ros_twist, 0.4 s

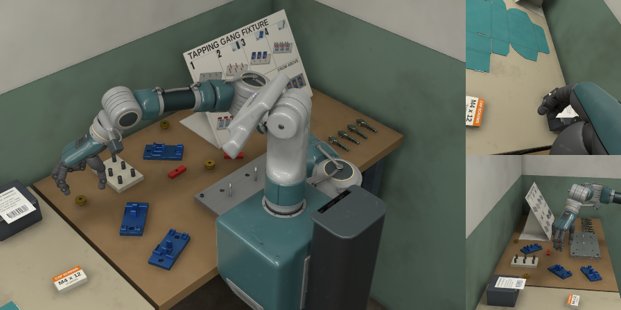R 517 164 210, 1 2 -100, 54 84 3, 63, tips 15 7 124, 23 84 126, 6 87 125, -10 40 66, -21 38 60. Base. Camera -507 643 1159, 58 -53 -62, -68 -73 0

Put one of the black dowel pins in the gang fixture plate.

twist: {linear: {x: 0.184, y: -0.143, z: -0.077}, angular: {x: 0.02, y: -0.03, z: -0.37}}
gripper: {position: 0.031}
thumb: {thumb_x: 0.000, thumb_y: 0.030, thumb_z: 0.000}
index: {index_x: 0.000, index_y: -0.028, index_z: 0.000}
middle: {middle_x: 0.000, middle_y: -0.036, middle_z: 0.000}
ring: {ring_x: 0.000, ring_y: 0.000, ring_z: 0.000}
little: {little_x: 0.000, little_y: 0.000, little_z: 0.000}
cmd_vel: {linear: {x: 0.000, y: 0.000}, angular: {z: 0.000}}
